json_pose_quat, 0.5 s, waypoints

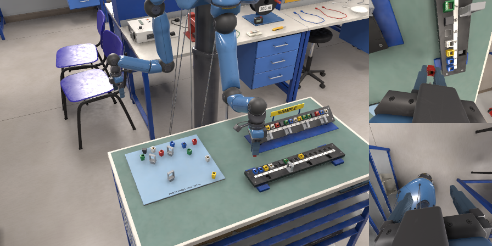R 271 -400 -7, 0 0 -100, -42 -91 0, 94. L 415 572 93, 13 12 -99, 81 57 17, 20. Base. Camera 1506 953 1148, -64 -45 -62, -56 83 -3
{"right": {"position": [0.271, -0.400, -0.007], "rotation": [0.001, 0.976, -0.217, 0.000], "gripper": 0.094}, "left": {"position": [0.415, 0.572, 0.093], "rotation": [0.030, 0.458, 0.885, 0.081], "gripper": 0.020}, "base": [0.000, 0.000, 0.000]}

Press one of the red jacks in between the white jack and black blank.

{"left": {"position": [0.396, 0.667, 0.079], "rotation": [0.006, 0.309, 0.951, 0.018], "gripper": 0.000}}
